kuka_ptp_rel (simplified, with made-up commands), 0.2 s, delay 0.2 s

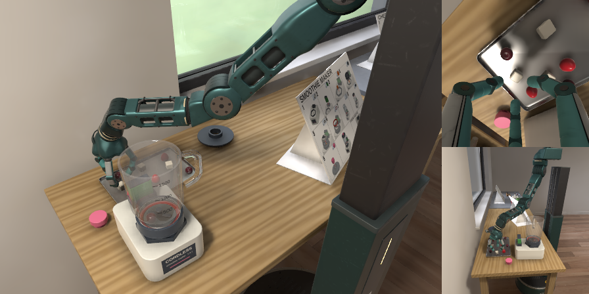R joints -46 36 50 -18 -51 -149, 482 380 62, -2 1 -100, -93 -38 1, 46, tips 0 -31 153, 27 16 152, -27 16 152. Torso joints 825. Base. Camera -329 646 742, 62 -51 -59, -65 -76 -2

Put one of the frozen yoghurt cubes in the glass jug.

PTP_REL {A1 0.10, A2 0.01, A3 -0.11, A4 0.08, A5 0.12, A6 -0.11}
GRIP(45.9)
